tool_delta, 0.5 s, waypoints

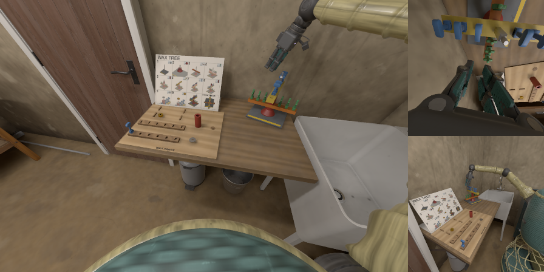R 348 218 754, -24 94 24, -70 0 -71, 22. Base. Camera 477, 0 69 72, 100 0 0

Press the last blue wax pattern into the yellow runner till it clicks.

R466583524504499513500 B500500500
